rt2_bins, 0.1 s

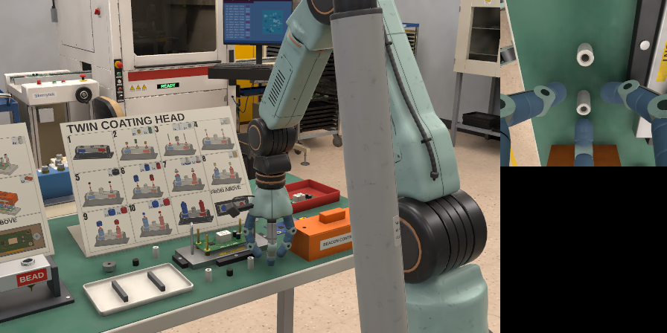R 344 -93 882, 0 0 -100, 72 -70 0, 36, tips 0 -26 147, 22 13 147, -23 13 147. Base. Camera -362 715 1394, 66 -70 -29, -73 -69 0

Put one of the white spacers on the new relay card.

0 128 128 128 128 128 128 227 128 133 128 124 126 128 132 126 128 128 128 128
